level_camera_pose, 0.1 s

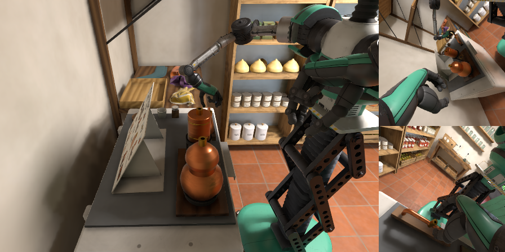R 103 571 1054, 8 100 1, 100 -8 1, 47, tips 15 16 124, 23 78 125, 6 78 125, -10 40 66, -21 39 59. L 198 225 345, -41 90 -12, 29 0 -96, 22, tips 15 -28 124, 24 -65 125, 7 -65 125, -10 -40 66, -21 -39 60. Base. Camera 1564, 0 55 83, 100 0 0
R526643514508600501600492501047t500500500i500500500m500500500r500500500l500500500 L550556336459590488529500404022t500500500i500500500m500500500r500500500l500500500 B500500500

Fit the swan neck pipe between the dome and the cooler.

R527643513493600500600507501047m500501500 L550556336459590488529500404021
